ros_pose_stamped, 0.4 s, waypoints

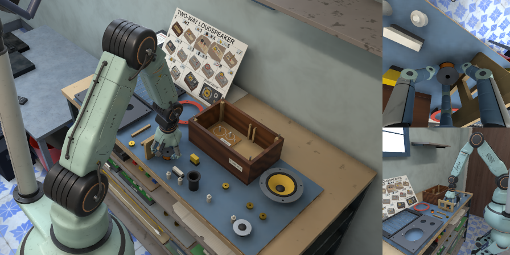R 380 131 33, 6 12 -99, 0 99 12, 32, tips 0 -23 146, 22 13 146, -21 11 146. Base. Camera -233 -644 1115, 49 52 -70, 73 -68 0
pose: {position: {x: 0.3799, y: 0.1312, z: 0.0331}, orientation: {x: 0.002, y: 0.998, z: 0.059, w: 0.031}}
gripper: {position: 0.0322}
thumb: {thumb_x: 0.0000, thumb_y: -0.0226, thumb_z: 0.1458}
index: {index_x: 0.0224, index_y: 0.0131, index_z: 0.1459}
middle: {middle_x: -0.0208, middle_y: 0.0112, middle_z: 0.1455}
base: {forward: 0.0000, left: 0.0000, turn_left: 0.000}

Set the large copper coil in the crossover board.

pose: {position: {x: 0.3832, y: 0.1314, z: 0.1181}, orientation: {x: 0.004, y: 0.998, z: 0.059, w: 0.033}}
gripper: {position: 0.0168}
thumb: {thumb_x: 0.0000, thumb_y: -0.0086, thumb_z: 0.1393}
index: {index_x: 0.0024, index_y: 0.0006, index_z: 0.1359}
middle: {middle_x: -0.0028, middle_y: 0.0032, middle_z: 0.1370}
